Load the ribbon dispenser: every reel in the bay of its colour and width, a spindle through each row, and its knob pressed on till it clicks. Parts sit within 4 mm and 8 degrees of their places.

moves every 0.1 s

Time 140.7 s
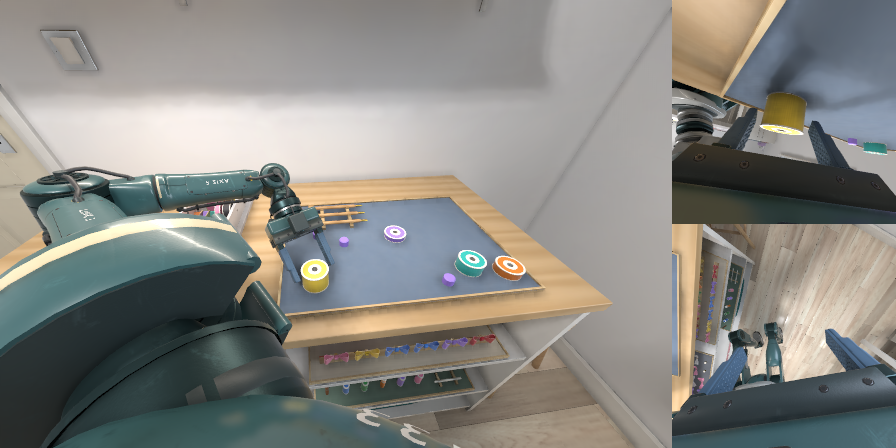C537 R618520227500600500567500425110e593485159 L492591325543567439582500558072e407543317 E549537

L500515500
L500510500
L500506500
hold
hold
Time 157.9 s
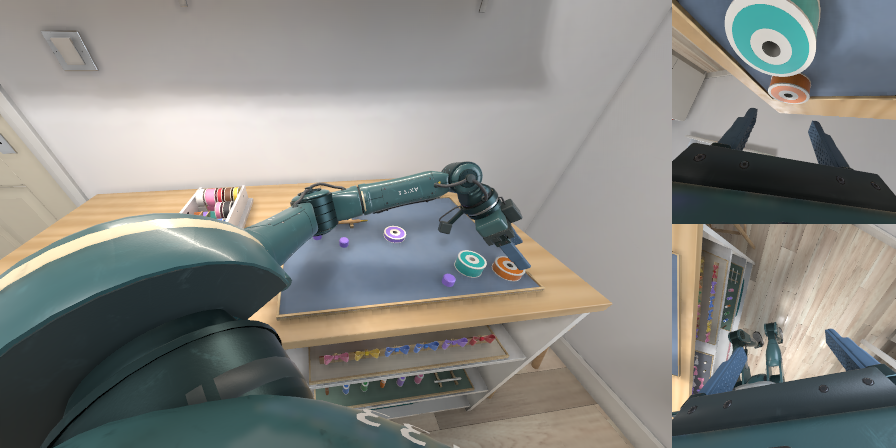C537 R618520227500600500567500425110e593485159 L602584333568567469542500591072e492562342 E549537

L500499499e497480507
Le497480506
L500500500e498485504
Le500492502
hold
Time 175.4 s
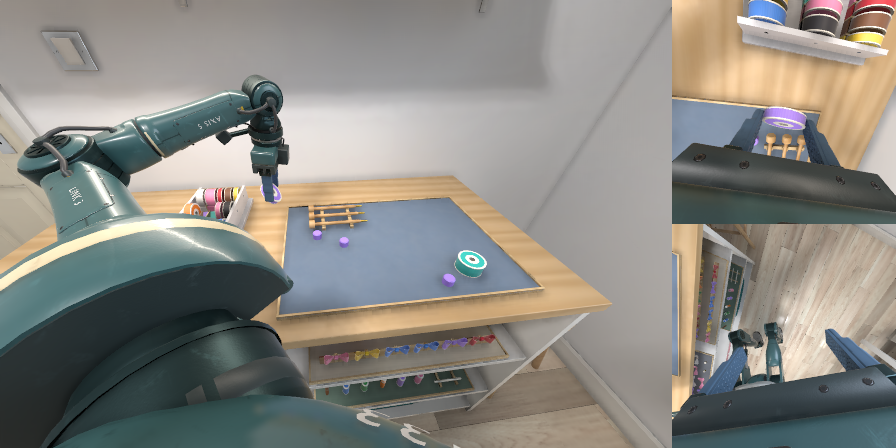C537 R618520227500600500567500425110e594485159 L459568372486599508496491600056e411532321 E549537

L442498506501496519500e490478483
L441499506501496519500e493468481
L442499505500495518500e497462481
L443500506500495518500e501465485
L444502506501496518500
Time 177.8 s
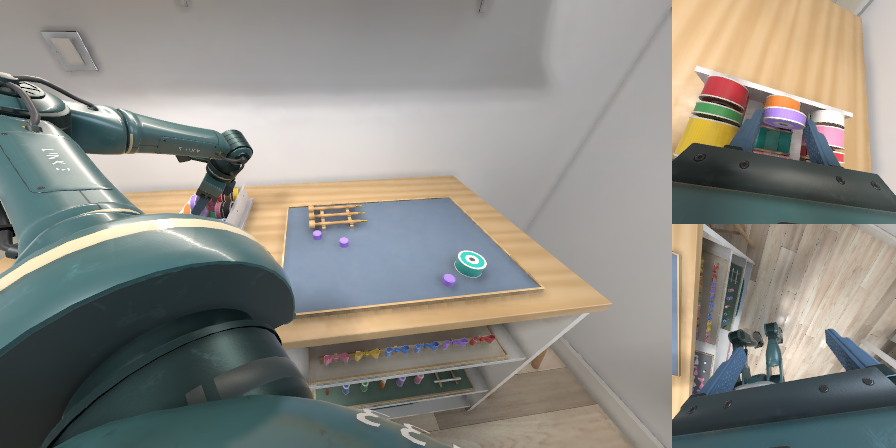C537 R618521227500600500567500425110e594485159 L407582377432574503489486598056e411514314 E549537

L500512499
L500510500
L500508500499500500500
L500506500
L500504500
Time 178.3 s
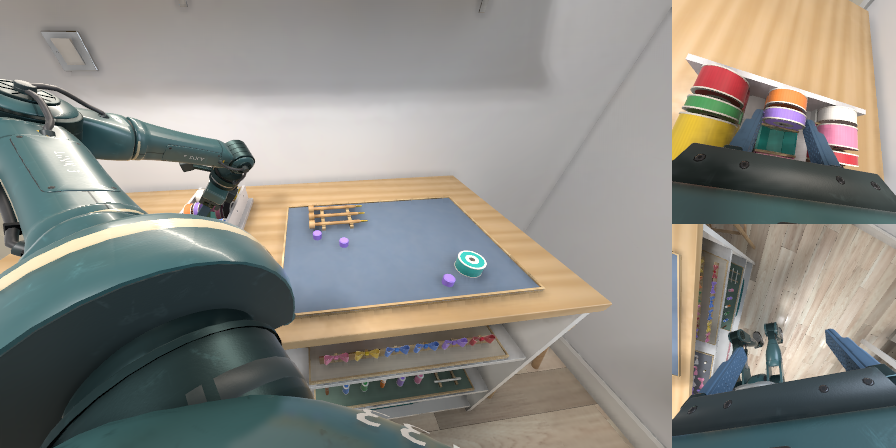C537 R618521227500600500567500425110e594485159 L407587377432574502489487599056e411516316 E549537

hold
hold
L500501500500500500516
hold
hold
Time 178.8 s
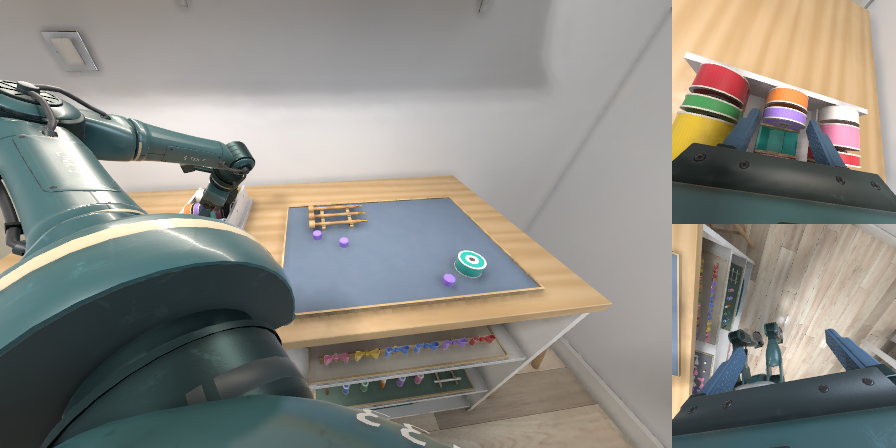C537 R618521227500600500567500425110e594485159 L407588377432573502489487599066e411516316 E549537

hold
hold
hold
L500488500
L503477499500501499500e496494491
L518474495500505494500e494493487
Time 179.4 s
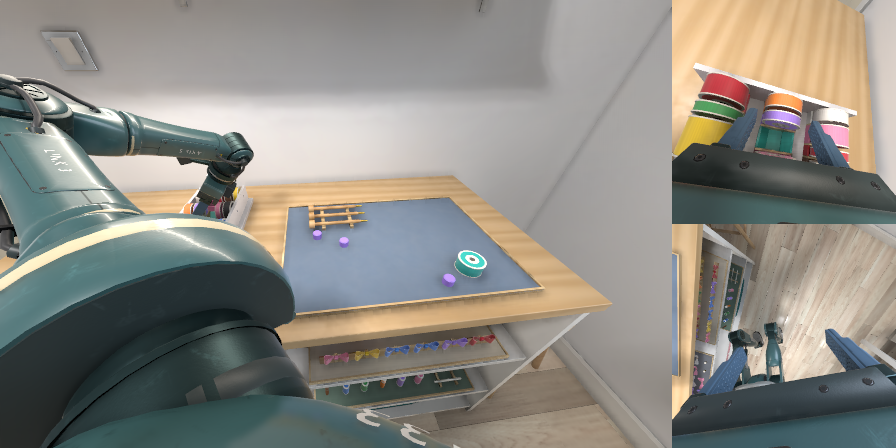C537 R618520227500600500567500425110e594485159 L408581377434575503490487599072e411514315 E549537

L534478492500509490500
L545483489500511488500
L550490488499512487500
L553494487498513486500
L553496487497513486500
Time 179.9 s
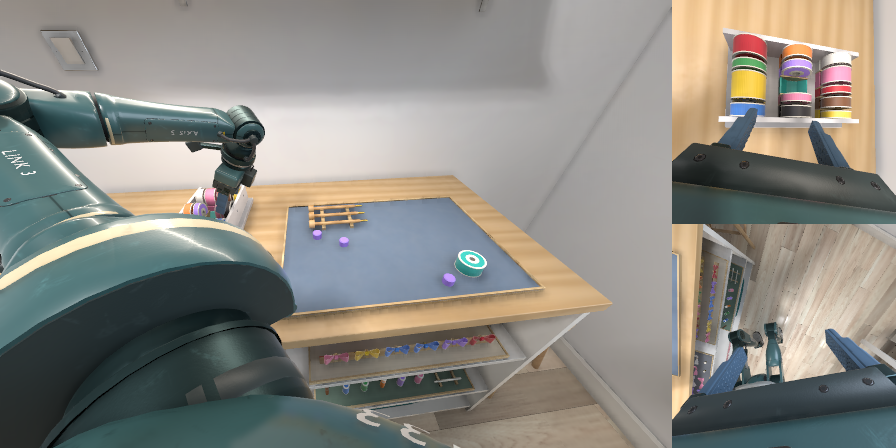C537 R618520227500600500567500425110e593485159 L434574371455588515509488599072e408512309 E549537

L554497487497512486500
L554498487496512486500e500515510
L554499486495513486500e502518513
L554500486495513486500
L553500487495512487500
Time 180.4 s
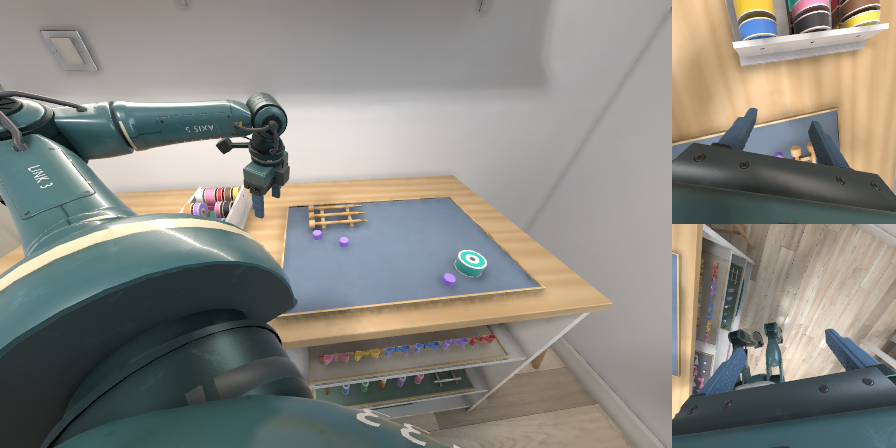C537 R618520227500600500567500425110e593485159 L463573364482597515530491595072e409520315 E549537

L554500487494512487500
L553501487493512487500
L553501487493513488500
L554501487492513488500
L554502487492512488500
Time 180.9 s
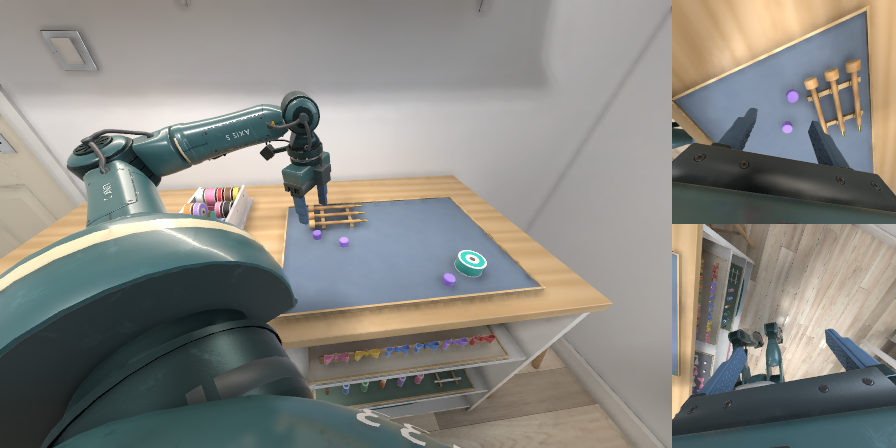C537 R618520227500600500567500425110e593485159 L489574357505600505548493588072e418534329 E549537

L553502487491512489500
L552502488491512489500e538532524
L553502488491513489500
L553503487491513490500
L553504487490512491500
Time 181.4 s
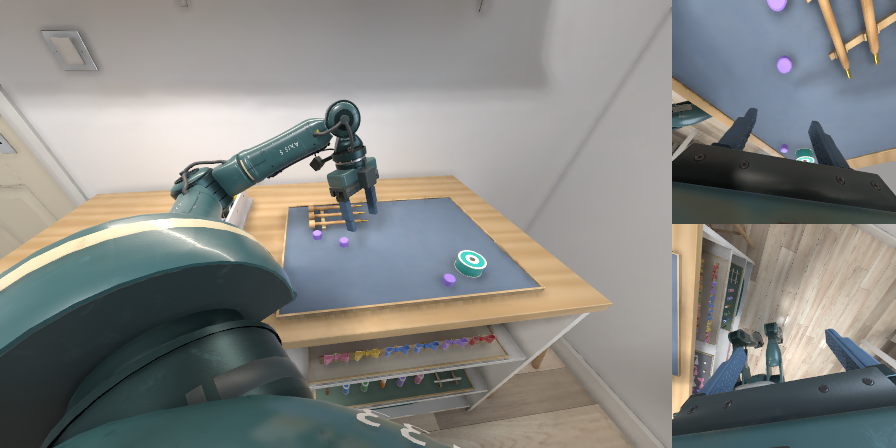C537 R618520227500600500567500425110e593485159 L518575351523596485566496575072e439552341 E549537

L554503487489512490500
L553504487489512491500
L552505487489512492500
L553505487489512492500
L553506487488512492500
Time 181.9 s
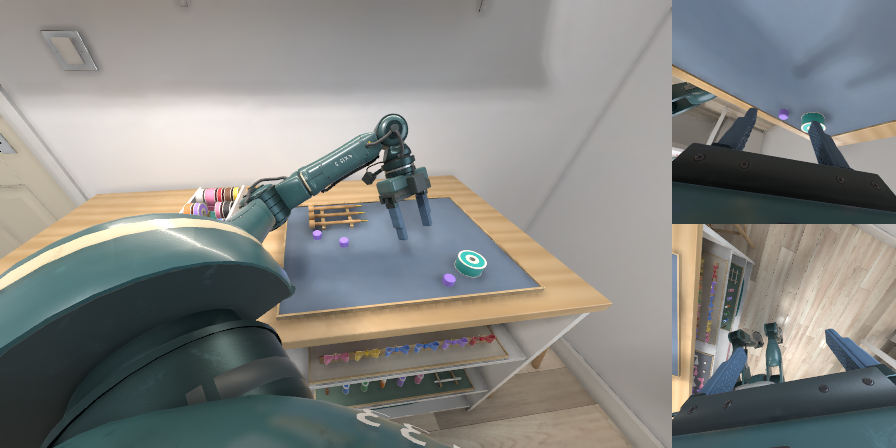C537 R618520227500600500567500425110e593485159 L550577343531584456583499556072e466562345 E549537

L553506487488512493500
L552508487488512494500
L548509489489511495500
L541510491490510495500
L531511493492508496500
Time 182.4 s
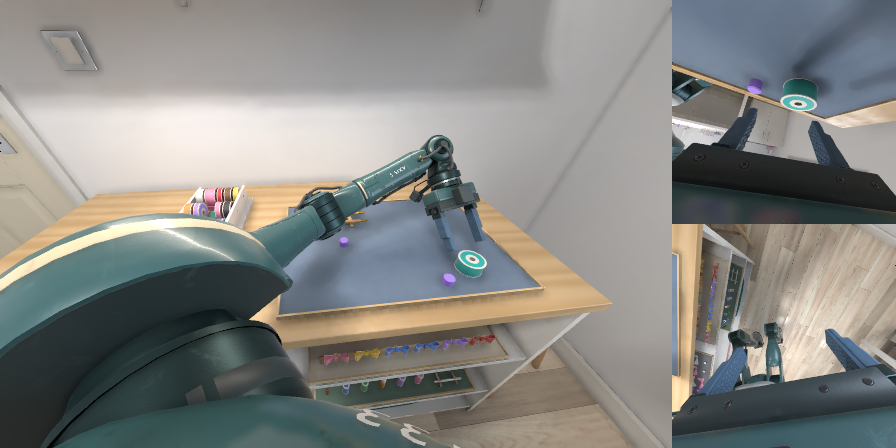C537 R618520227500600500567500425110e593485159 L574581337527571435592500539072e495564340 E549537

L519511495495505498500
L508507498
hold
L500500501
hold
hold
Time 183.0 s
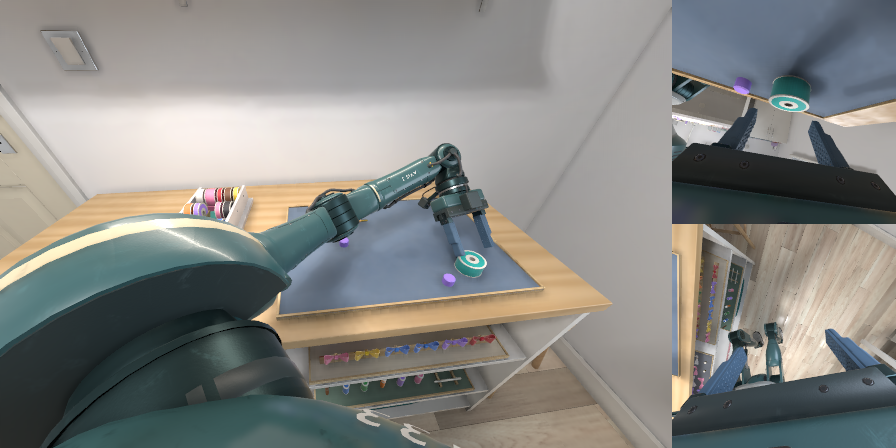C537 R618520227500600500567500425110e593485159 L579584336525567430594500535072e502563338 E549537

hold
hold
L500500501
hold
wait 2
L501507501499500500500
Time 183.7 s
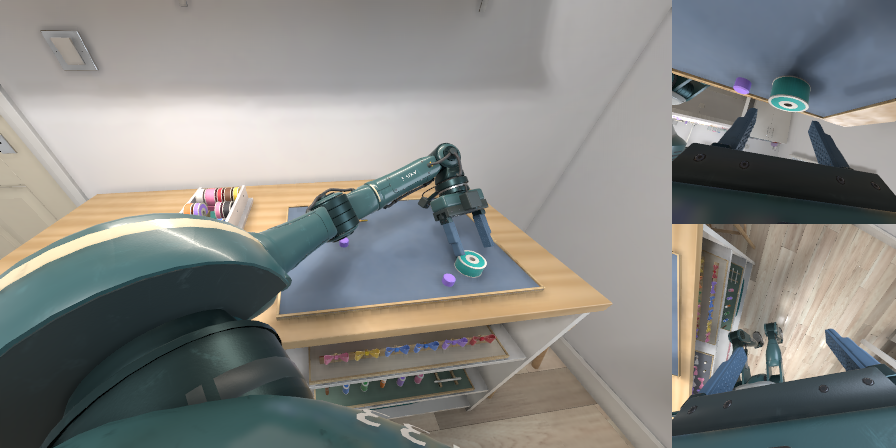C537 R618520227500600500567500425110e593485159 L579584336525567430594500535072e502563338 E549537

L502514502499500499500
L501519501
L500519500
L500517500
L500513500
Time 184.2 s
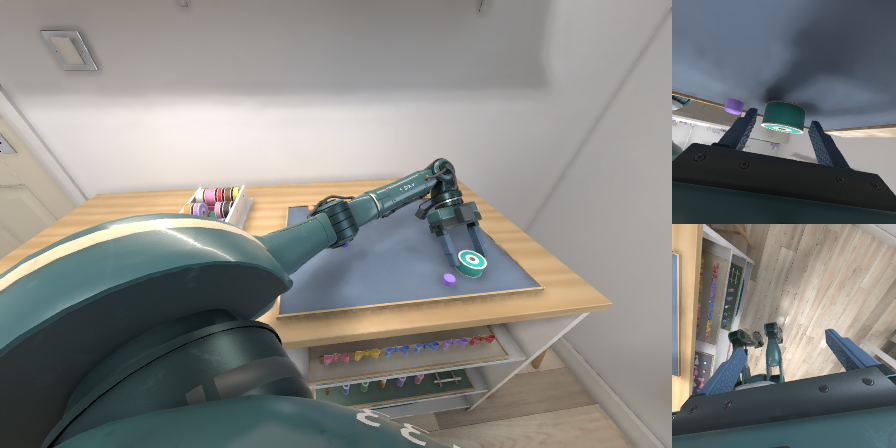C537 R618520227500600500567500425110e593485159 L579594337526566430594500535072e502566336 E549537

L500508500
L500504500
hold
hold
L500500500500500500460
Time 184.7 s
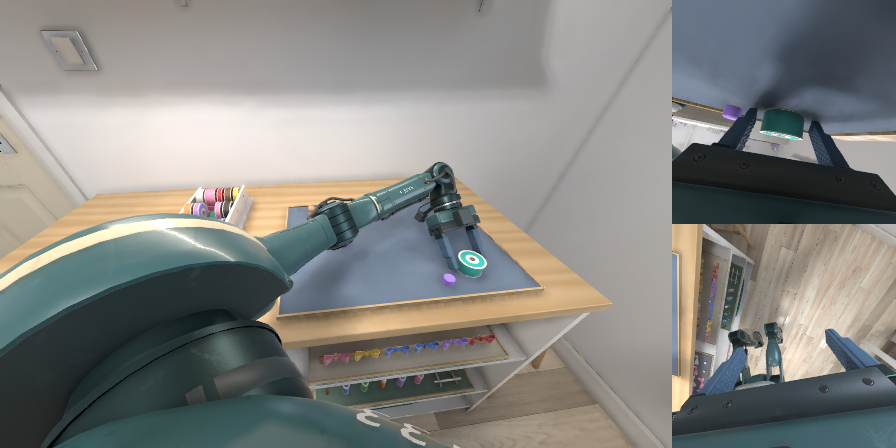C537 R618520227500600500567500425110e593485159 L579595337526566430594500535072e502567336 E549537

L500500500500500500460
L500500500500500500460
L500500500500500500460
L500500500500500500490
L500500500500500500490
L500500500500500500490
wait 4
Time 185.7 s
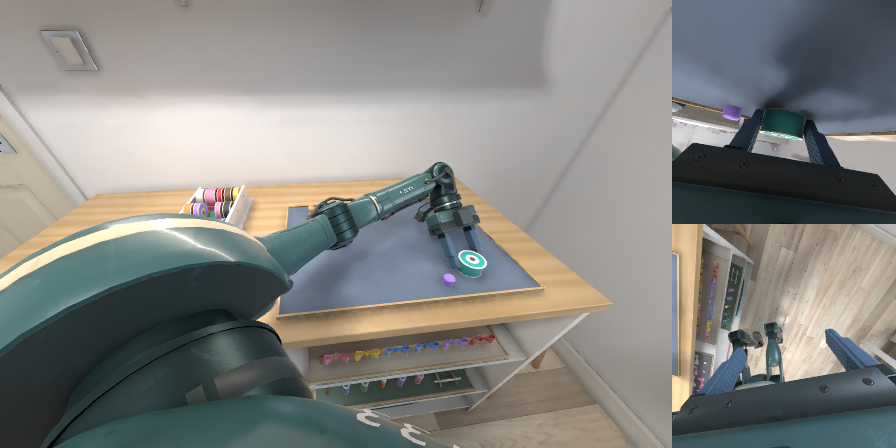C537 R618520227500600500567500425110e593485159 L579595337526566430594500535056e502567336 E549537

L496489501501499501500
L489478503503497501500
L477472507507493502500
L465473510510490504500
L455476511512489505500
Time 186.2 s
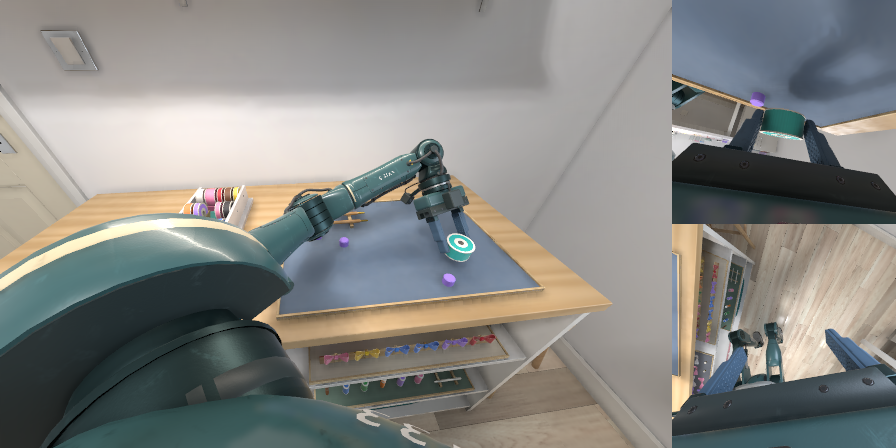C537 R618520227500600500567500425110e594485159 L568584340530576442589499545056e489566341 E549537

L450479512512488506500
L447482514512487507500e448492508
L446485514512487507500
L445488514512487508500
L445489514511487509500
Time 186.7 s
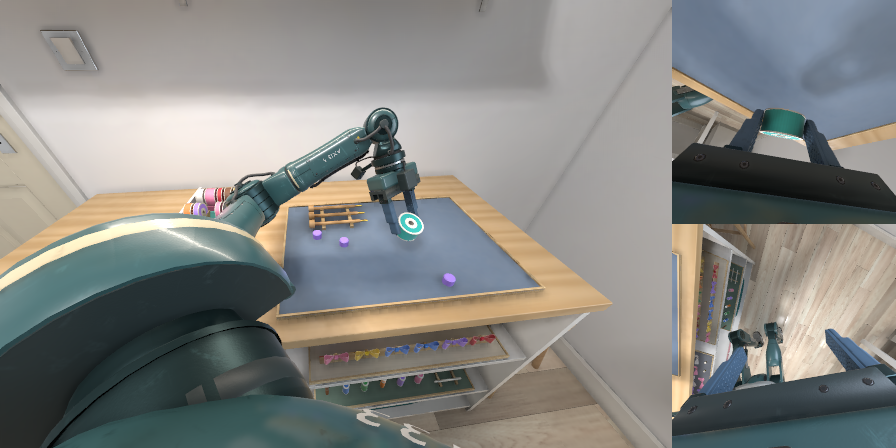C537 R618520227500600500567500425110e593485159 L542576346532589467577496564056e460560345 E549537

L446490514511487510500
L446491515511487510500
L444492515510487510500
L444493514510487511500
L445493514510487511500
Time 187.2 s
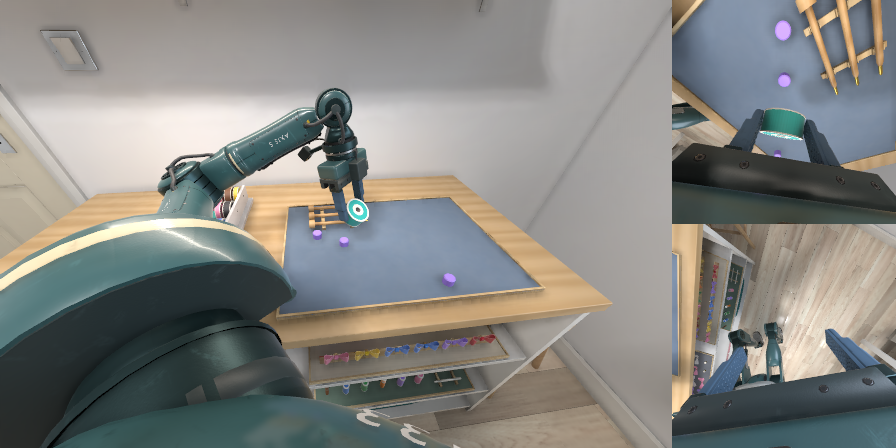C537 R618520227500600500567500425110e594485159 L509571354518598495558494581056e436548340 E549537

L446494514509487512500
L445495514508487512500
L445496514508487512500
L446496513507487513500
L445496513507487513500
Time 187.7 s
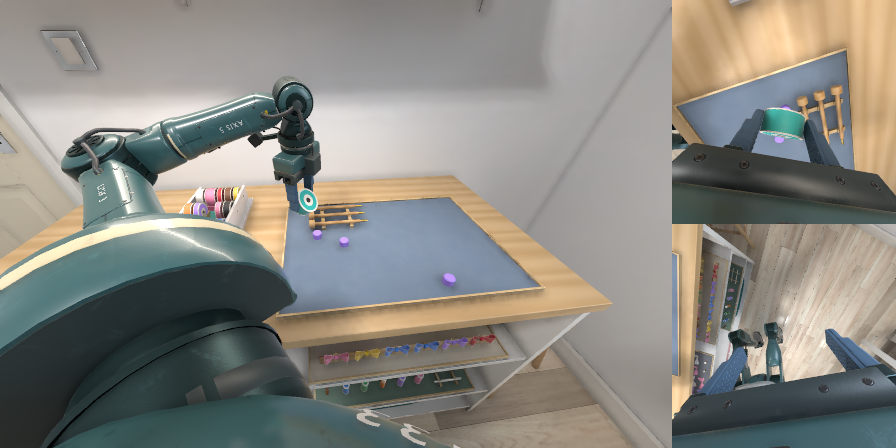C537 R618520227500600500567500425110e594485159 L482568361497599510540492591056e417533328 E549537

L445497514506487513500
L445497514506487514500
L447498513505487514500e488474478
L446499514505487514500e492474480
L446499514504487514500e496473482
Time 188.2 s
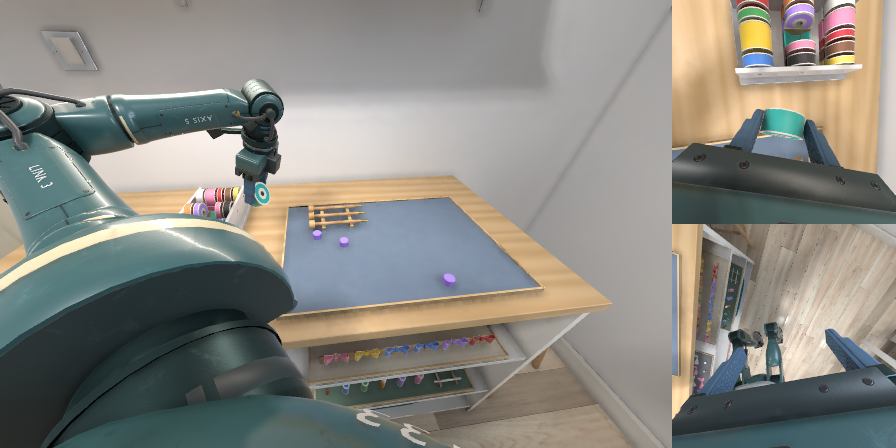C537 R618520227500600500567500425110e593485159 L449567369466593515516490598056e409519315 E549537

L446500513504487514500e500475486
L446501513503487515500e502480491
L447502514502487514500
L449504513501488514500
L454505512501489513500
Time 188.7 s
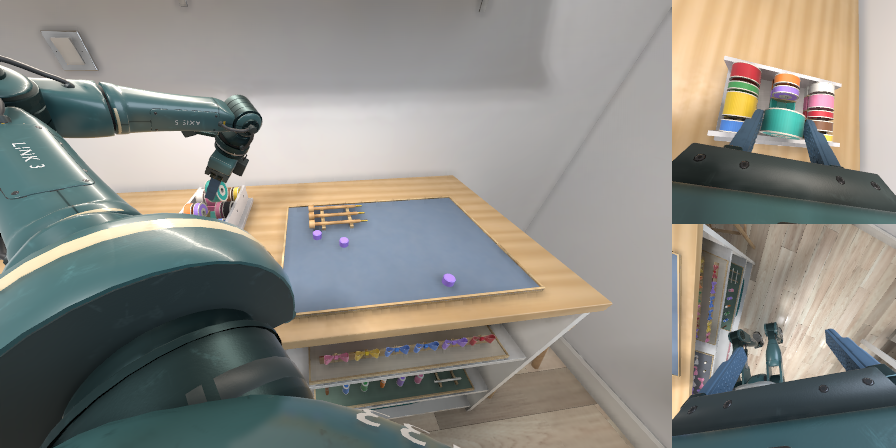C537 R618520227500600500567500425110e593485159 L420568375440580507496488599056e410510311 E549537

L465507509501491510500
L477509506500494507500
L489507503500497504500
L497502501
L500500500
hold
